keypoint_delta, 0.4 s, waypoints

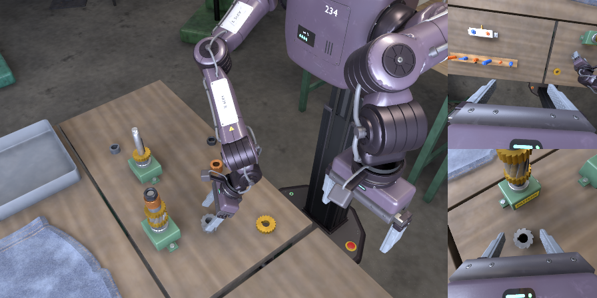R -84 931 631, -54 84 -8, -14 0 99, 74. L 196 546 356, 0 100 0, -61 0 79, 110. Base. Camera 993, -3 72 69, 100 4 0

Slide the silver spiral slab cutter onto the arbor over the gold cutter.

R499537500501499501501499501 L501500499 B500500500
